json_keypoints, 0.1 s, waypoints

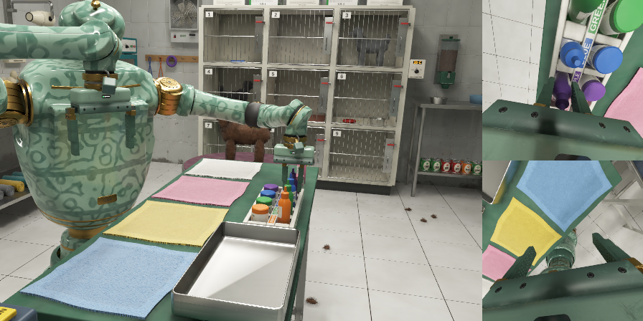R 453 -131 237, 0 0 -100, 0 -100 0, 110. L 522 403 63, 1 -1 -100, -82 -58 0, 31. Base. Camera 1302 -501 430, -72 65 -24, 66 75 3
{"right": {"points": [453.4, -131.1, 356.6, 453.2, -66.1, 236.6, 453.2, -196.1, 236.6]}, "left": {"points": [520.9, 404.0, 182.7, 500.9, 387.9, 62.7, 542.5, 417.4, 62.7]}, "base": [0.0, 0.0, 0.000]}

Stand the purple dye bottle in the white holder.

{"right": {"points": [453.4, -131.4, 356.8, 453.3, -66.4, 236.7, 453.3, -196.4, 236.8]}, "left": {"points": [520.7, 403.5, 182.6, 496.2, 384.7, 62.5, 547.5, 421.3, 62.8]}, "base": [0.1, 0.1, 0.000]}
